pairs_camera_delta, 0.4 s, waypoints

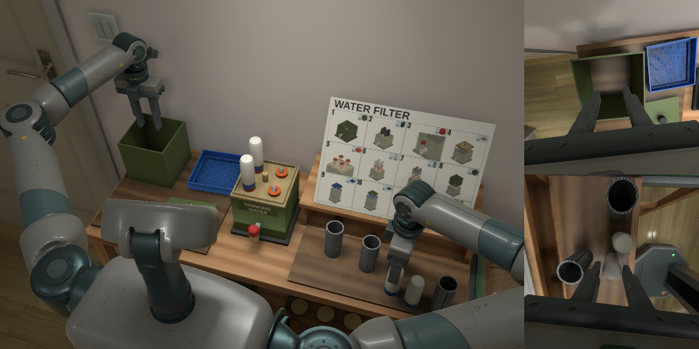R 329 235 1243, 4 70 72, -44 66 -62, 44. L -336 -153 1519, 5 69 72, 95 18 -23, 46. Base. Camera 1175, -4 -69 -72

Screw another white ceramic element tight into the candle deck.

R: position x=+0 y=+9 z=+9 rotation rx=+0.2 ry=+0.2 rz=-0.1 | L: position x=+0 y=+0 z=+0 | base forward=+0 left=+0 turn_left=+0.0
